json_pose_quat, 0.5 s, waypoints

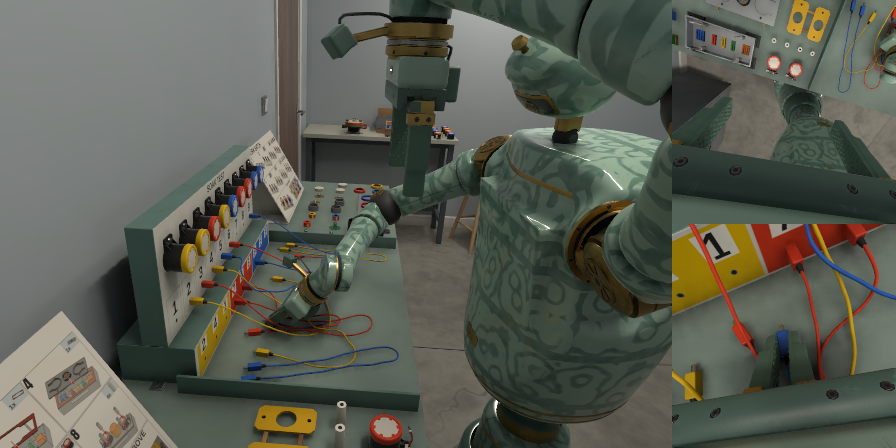R 558 -166 16, 68 -18 -71, -25 -97 0, 12. L 348 220 491, 0 0 -100, 0 -100 0, 110. Base. Camera 431 711 620, -1 -93 -38, -100 0 4
{"right": {"position": [0.558, -0.166, 0.016], "rotation": [0.049, 0.917, -0.118, 0.377], "gripper": 0.012}, "left": {"position": [0.348, 0.220, 0.491], "rotation": [0.001, 1.000, 0.002, 0.000], "gripper": 0.110}, "base": [0.000, 0.000, 0.000]}

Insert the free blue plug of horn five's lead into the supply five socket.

{"right": {"position": [0.561, -0.196, 0.069], "rotation": [0.037, 0.922, -0.078, 0.378], "gripper": 0.000}}
